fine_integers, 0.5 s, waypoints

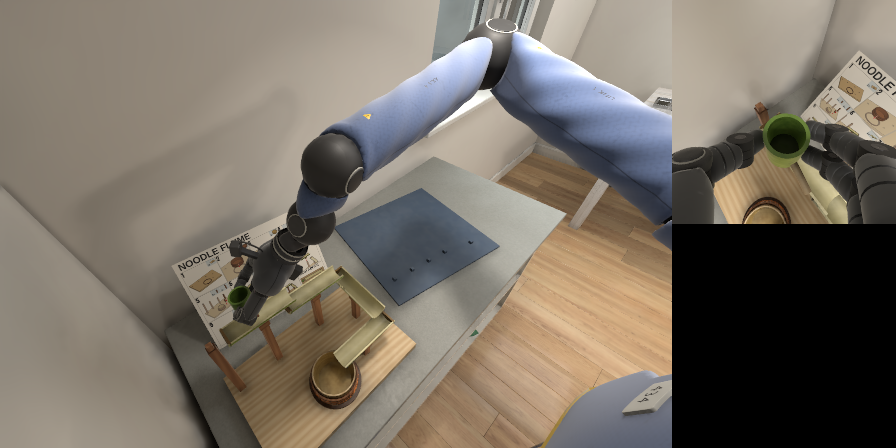R 680 241 1153, 37 50 -78, 78 -62 -3, 38, tips 0 -31 176, 15 30 178, -15 30 178. Base. Camera 279 275 1678, 59 -41 -69, -62 -78 -7
67996,24108,115266,-24415,-11590,-8259,3788,0,-3053,17624,1517,2961,17791,-1517,3008,17769,0,0,0

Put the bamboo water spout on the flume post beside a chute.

69079,34634,114813,-22209,-13460,-9128,2333,0,-1500,17166,1517,1703,17471,-1517,1843,17482,-1,-6,-4
